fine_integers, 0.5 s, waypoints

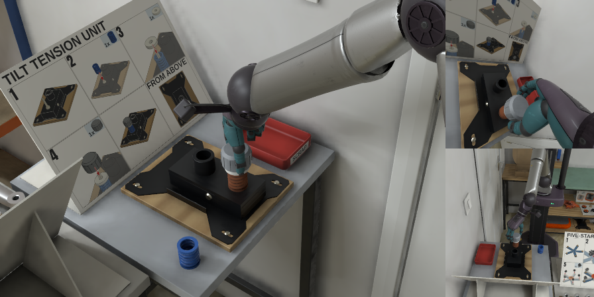R 604 -145 130, 0 1 -100, 75 -66 -1, 60, tips 15 9 124, 24 85 125, 7 84 125, -10 41 66, -22 39 59. Camera 52 450 819, 54 -55 -64, -74 -67 -6
60352,-14505,13000,-28498,-12976,-82,6015,1518,939,12432,2365,8468,12547,651,8440,12524,-1008,4066,6563,-2166,3916,5922

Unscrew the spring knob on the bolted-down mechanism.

60485,-14516,13117,-31064,4761,-55,5976,1580,835,12429,2362,8452,12546,651,8422,12521,-1009,4066,6577,-2135,3877,5837
